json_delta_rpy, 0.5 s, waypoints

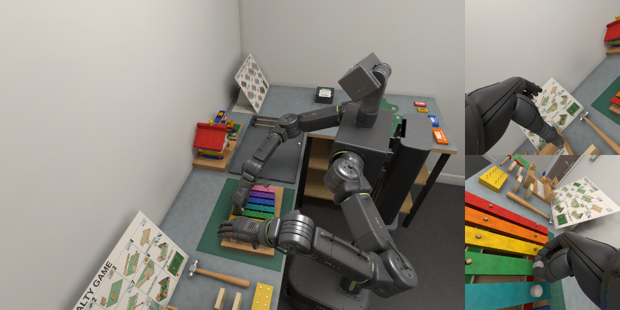R 429 254 870, 0 -1 -100, 29 96 -1, 9, tips 12 28 104, 20 47 105, 6 50 105, -9 36 47, -18 35 43. L 280 552 1180, 35 0 -94, -94 0 -35, 81, tips 13 10 103, 18 -89 104, 3 -90 105, -11 -90 102, -24 -88 86. Base. Camera 65 919 1845, 38 -65 -66, -89 -45 -7

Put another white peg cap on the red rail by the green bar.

{"right": {"position": {"x": 0.0, "y": 0.2, "z": -4.7}, "grip": 0.00, "thumb": {"thumb_x": 0.3, "thumb_y": 8.8, "thumb_z": -2.1}, "index": {"index_x": -0.5, "index_y": -3.1, "index_z": -1.1}, "middle": {"middle_x": -0.4, "middle_y": -4.4, "middle_z": -1.6}, "ring": {"ring_x": -0.1, "ring_y": 0.2, "ring_z": -0.1}, "little": {"little_x": 0.4, "little_y": 0.0, "little_z": -0.1}}, "left": {"position": {"x": 0.0, "y": -0.1, "z": 0.0}}}
